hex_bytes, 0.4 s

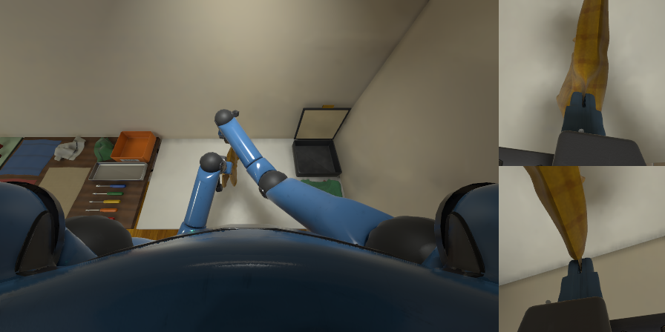R -85 710 506, 5 97 23, -98 1 18, 2. L -111 710 346, 8 93 35, 98 -2 -17, 2. Base. Head 0 63. Camera 955, 0 89 46, 100 0 0

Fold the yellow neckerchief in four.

75360076A8AA7E4AC3FFF8E682179770780DA95FFF800800800800800
